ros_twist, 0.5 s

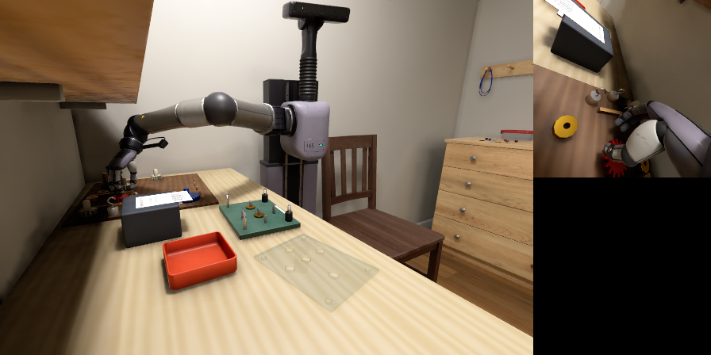R 153 -643 832, 0 0 -100, 81 -58 0, 30, tips 13 18 104, 20 60 105, 5 61 105, -8 34 55. Base. Camera 945 -478 1043, -92 32 -25, 33 95 0

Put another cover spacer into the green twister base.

twist: {linear: {x: 0.010, y: -0.058, z: 0.009}, angular: {x: 0.00, y: 0.00, z: 0.00}}
gripper: {position: 0.030}
thumb: {thumb_x: 0.000, thumb_y: 0.000, thumb_z: 0.000}
index: {index_x: 0.000, index_y: 0.000, index_z: 0.000}
middle: {middle_x: 0.000, middle_y: 0.000, middle_z: 0.000}
ring: {ring_x: 0.000, ring_y: 0.000, ring_z: 0.000}
cmd_vel: {linear: {x: 0.000, y: 0.000}, angular: {z: 0.000}}
